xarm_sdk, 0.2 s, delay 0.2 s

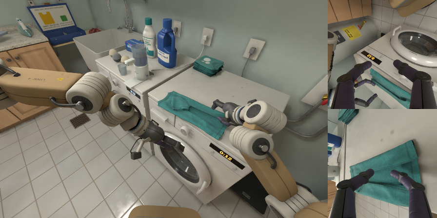R 499 -207 58, 70 14 -70, -55 -53 -65, 35, tips 0 -26 146, 0 25 147. L 326 -18 58, 0 -65 -76, 43 69 -59, 46, tips 0 32 146, 0 -31 147. Base. Head 3 46. Camera 106 4 478, 69 4 -72, 5 -100 0
right.set_servo_cartesian([498.6, -206.6, 58.2, -137.4, -17.1, -61.2])
right.set_gripper_position(234)
right.move_thumb(0.0, -26.1, 146.3)
right.move_index(0.0, 25.2, 146.6)
left.set_servo_cartesian([325.8, -17.8, 58.1, -142.4, 16.2, 159.8])
left.set_gripper_position(313)
left.move_thumb(0.0, 32.1, 146.3)
left.move_index(0.0, -30.9, 146.6)
base.move(0.0, 0.0, 0.0)
head.move(2.9, 45.8)

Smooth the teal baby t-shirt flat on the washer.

right.set_servo_cartesian([500.1, -209.0, 54.3, -137.4, -16.1, -62.8])
right.set_gripper_position(237)
right.move_thumb(0.0, -26.3, 146.3)
right.move_index(0.0, 25.1, 146.6)
left.set_servo_cartesian([327.6, -48.5, 45.1, -132.9, 14.1, 174.2])
left.set_gripper_position(305)
left.move_thumb(0.0, 31.6, 146.2)
left.move_index(0.0, -31.2, 146.6)
